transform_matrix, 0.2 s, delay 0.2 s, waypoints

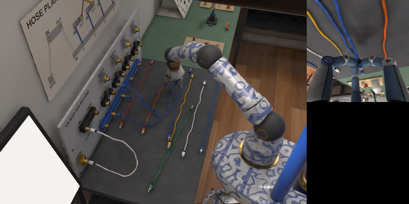R 587 -287 852, 0 -30 -95, 80 -58 18, 7, tips 0 -10 130, 9 12 132, -9 -3 129. Base. Camera 30 853 2029, 37 -58 -72, -85 -52 -1
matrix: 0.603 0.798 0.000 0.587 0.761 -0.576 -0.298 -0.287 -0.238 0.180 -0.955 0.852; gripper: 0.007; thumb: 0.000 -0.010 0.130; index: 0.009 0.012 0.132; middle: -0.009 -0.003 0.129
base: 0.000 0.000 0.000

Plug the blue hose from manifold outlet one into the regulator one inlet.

matrix: 0.442 0.896 0.038 0.583 0.862 -0.413 -0.295 -0.230 -0.249 0.163 -0.955 0.915; gripper: 0.000; thumb: 0.000 -0.001 0.124; index: -0.006 -0.003 0.117; middle: 0.007 -0.004 0.118
